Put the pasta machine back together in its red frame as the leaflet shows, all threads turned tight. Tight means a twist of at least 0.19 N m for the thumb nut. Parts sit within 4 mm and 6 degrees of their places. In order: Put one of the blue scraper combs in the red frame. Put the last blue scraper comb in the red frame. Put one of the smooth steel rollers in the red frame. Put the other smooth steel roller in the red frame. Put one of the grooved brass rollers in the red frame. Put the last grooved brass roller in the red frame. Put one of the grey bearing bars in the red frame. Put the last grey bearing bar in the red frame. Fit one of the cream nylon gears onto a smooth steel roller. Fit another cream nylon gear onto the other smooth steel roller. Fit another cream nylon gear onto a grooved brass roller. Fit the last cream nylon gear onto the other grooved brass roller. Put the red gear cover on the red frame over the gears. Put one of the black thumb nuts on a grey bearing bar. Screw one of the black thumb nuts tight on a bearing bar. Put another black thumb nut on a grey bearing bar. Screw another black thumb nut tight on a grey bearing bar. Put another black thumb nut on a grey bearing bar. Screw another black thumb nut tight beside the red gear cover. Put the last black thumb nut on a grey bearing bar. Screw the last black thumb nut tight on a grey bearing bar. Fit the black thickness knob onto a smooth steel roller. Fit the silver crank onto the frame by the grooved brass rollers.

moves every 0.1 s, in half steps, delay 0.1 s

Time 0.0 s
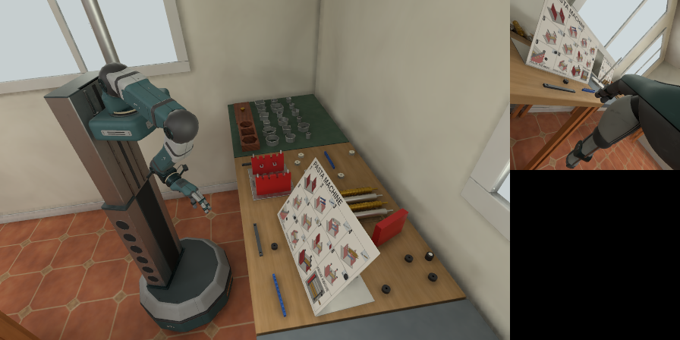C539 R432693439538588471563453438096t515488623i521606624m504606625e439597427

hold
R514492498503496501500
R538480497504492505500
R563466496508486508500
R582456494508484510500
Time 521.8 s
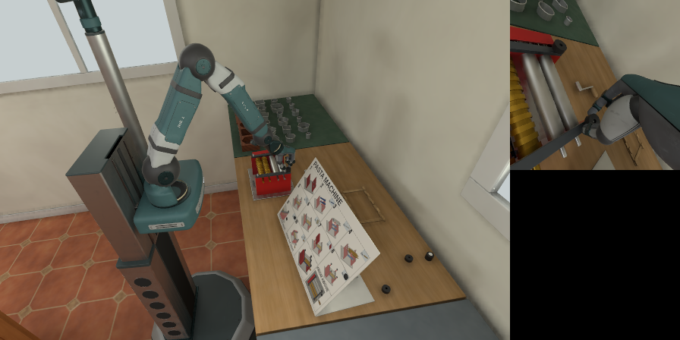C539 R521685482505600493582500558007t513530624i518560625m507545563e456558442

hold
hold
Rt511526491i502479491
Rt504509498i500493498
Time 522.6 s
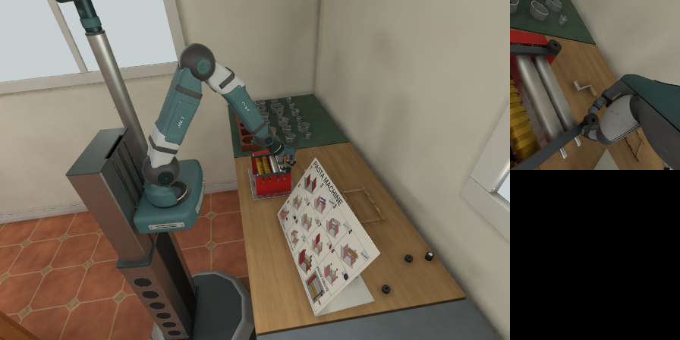C539 R522685481504600495584500555012t513527624i518564625m507545563e456558442

Ri498508500m500499506
Rt502498500i498504500m499500506
R500498500t501500500m499500506
R500484500i499499500m500500505
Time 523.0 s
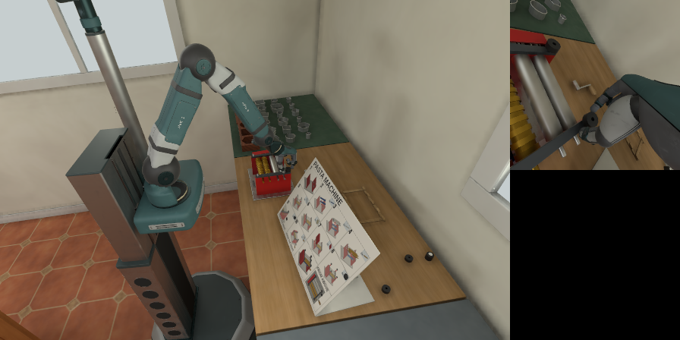C539 R522685481504600495584500555019t515523624i516570625m506544569e457558442

R500468500m500500502
R500454500m500500502
R499450498
R502466499
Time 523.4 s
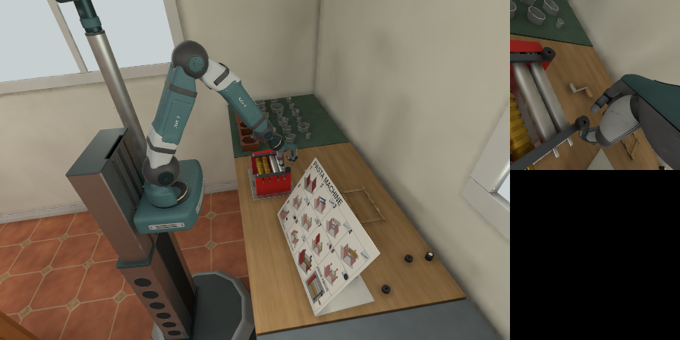C539 R522677481504600495584499555018t515524624i516570625m506544573e452555440

Rm500500501
hold
R500500500
hold
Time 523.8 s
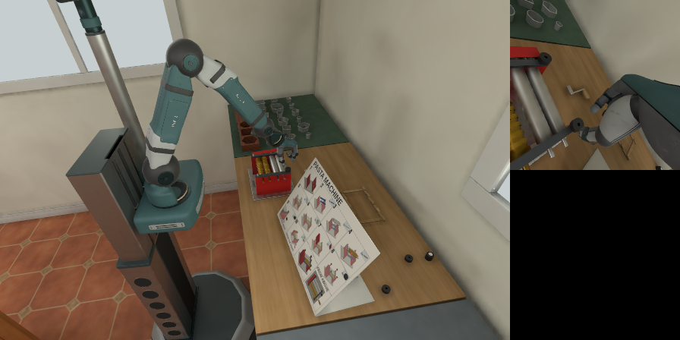C539 R522675481504600495584500555018t515524624i516570625m506543574e450553438

B506500502
B517500505
B531500510
B542501514
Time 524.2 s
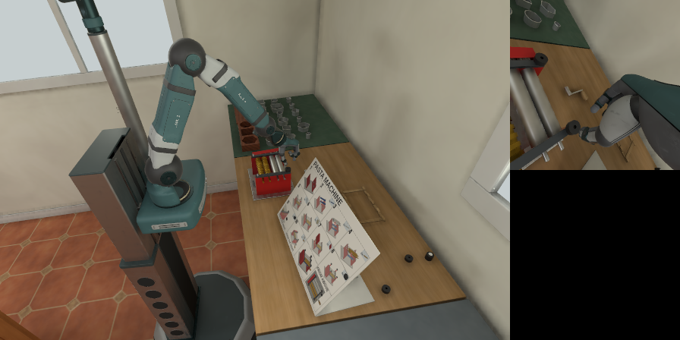C539 R526674481504600495584499555018t515524624i516570625m506543574e452553438

B552501517
B559501517
B564501518
B566501519
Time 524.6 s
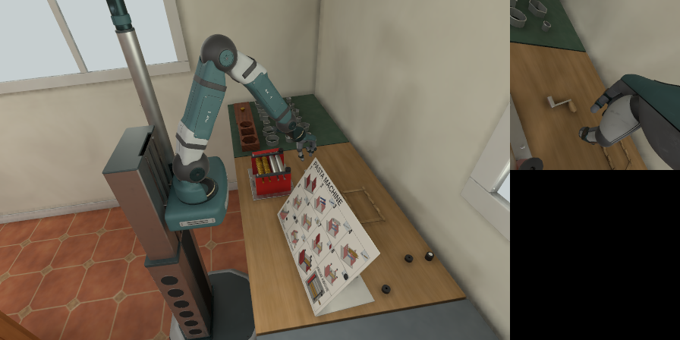C539 R545675488504600495581500559018t515524624i516570625m506543574e472553442

B566501519
B562501517
B556501516
B548501513
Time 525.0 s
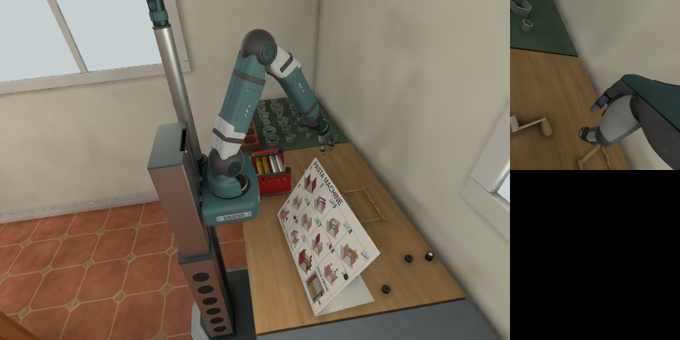C539 R569675498504600495578500563018t515524624i516570625m506543574e498553447

B538501510
B526501506
B513500502
hold
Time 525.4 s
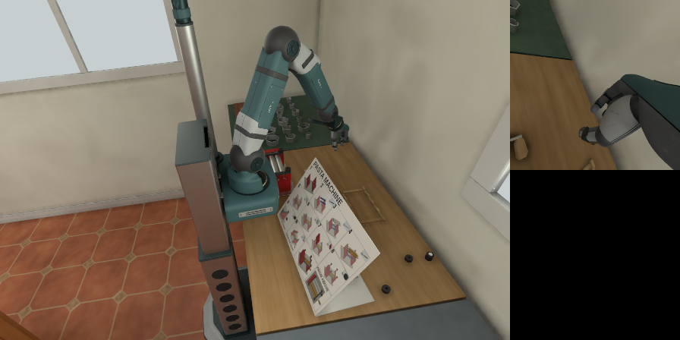C539 R581675504504600495576500565018t515524624i516570625m506543574e514553452

hold
hold
hold
hold
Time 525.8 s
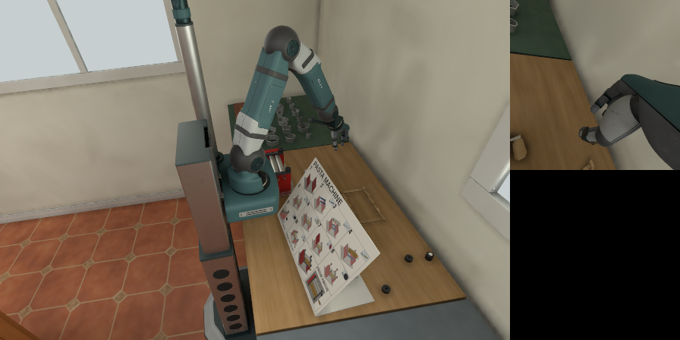C539 R581675503504600496576500565018t515524624i516570625m506543574e515553452

hold
R516506478499504498500t500497500i499503500
R536512455497508497500t500495500i499505500
R550518433496510495500
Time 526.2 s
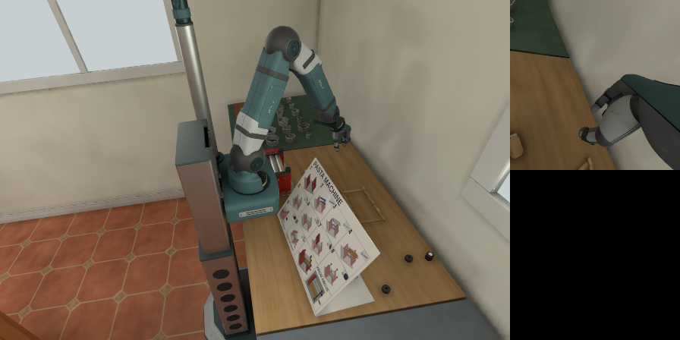C539 R583675501505600495577499563020t515523624i515571625m506544574e515553452

R559522422494512494500
R565522414494514494500i500501500
R565524409494514494500
R559524403492514494500
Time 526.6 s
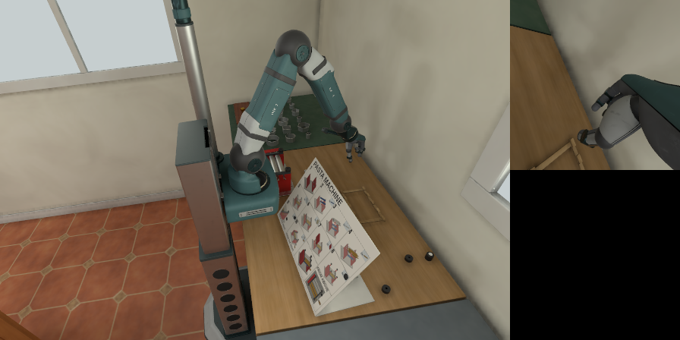C539 R595680485508599491583498556025t515519624i515575625m506544574e522556449

R551524399492514494500
R548522396492514494500
R546522395492514494500
R543522393492514494500
